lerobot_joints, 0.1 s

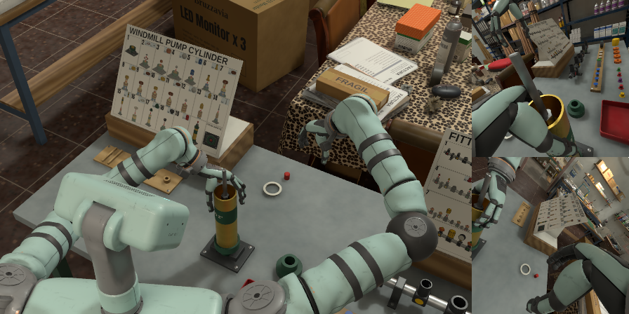R joints 84 84 -60 88 133 -79 6, 547 -329 322, 0 0 -100, 77 64 0, 60, tips 13 3 104, 20 76 105, 5 75 105. L joints 72 14 -38 77 110 -92 32, 460 -121 211, -42 -19 -89, -39 92 -1, 67, tips 16 -1 105, 19 -79 105, 5 -81 105. Torso joints 260. Base. Camera -414 -245 1214, 72 8 -69, 10 -100 -1
{"right_j1.pos": 84.0, "right_j2.pos": 84.2, "right_j3.pos": -59.6, "right_j4.pos": 87.9, "right_j5.pos": 132.5, "right_j6.pos": -78.7, "right_j7.pos": 6.3, "right_grip.pos": 75, "right_thumb_x.pos": 12.9, "right_thumb_y.pos": 2.8, "right_thumb_z.pos": 104.4, "right_index_x.pos": 19.8, "right_index_y.pos": 75.9, "right_index_z.pos": 105.4, "right_middle_x.pos": 5.1, "right_middle_y.pos": 75.5, "right_middle_z.pos": 105.0, "left_j1.pos": 72.4, "left_j2.pos": 14.3, "left_j3.pos": -38.3, "left_j4.pos": 77.0, "left_j5.pos": 110.2, "left_j6.pos": -92.4, "left_j7.pos": 32.2, "left_grip.pos": 83, "left_thumb_x.pos": 16.2, "left_thumb_y.pos": -0.8, "left_thumb_z.pos": 105.0, "left_index_x.pos": 19.4, "left_index_y.pos": -79.2, "left_index_z.pos": 105.5, "left_middle_x.pos": 4.9, "left_middle_y.pos": -80.9, "left_middle_z.pos": 105.5, "t1.pos": 259.5, "forward.pos": 0.0, "left.pos": 0.0, "turn_left.pos": 0.0}

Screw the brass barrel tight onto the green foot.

{"right_j1.pos": 84.0, "right_j2.pos": 84.2, "right_j3.pos": -59.6, "right_j4.pos": 87.9, "right_j5.pos": 132.6, "right_j6.pos": -78.7, "right_j7.pos": 6.3, "right_grip.pos": 75, "right_thumb_x.pos": 12.8, "right_thumb_y.pos": 3.0, "right_thumb_z.pos": 104.4, "right_index_x.pos": 19.8, "right_index_y.pos": 76.3, "right_index_z.pos": 105.4, "right_middle_x.pos": 5.1, "right_middle_y.pos": 75.4, "right_middle_z.pos": 105.0, "left_j1.pos": 72.5, "left_j2.pos": 14.3, "left_j3.pos": -38.3, "left_j4.pos": 77.0, "left_j5.pos": 110.2, "left_j6.pos": -92.3, "left_j7.pos": 32.6, "left_grip.pos": 92, "left_thumb_x.pos": 14.2, "left_thumb_y.pos": 3.0, "left_thumb_z.pos": 104.8, "left_index_x.pos": 19.9, "left_index_y.pos": -84.5, "left_index_z.pos": 104.9, "left_middle_x.pos": 4.9, "left_middle_y.pos": -82.1, "left_middle_z.pos": 105.0, "t1.pos": 259.5, "forward.pos": 0.0, "left.pos": 0.0, "turn_left.pos": 0.0}
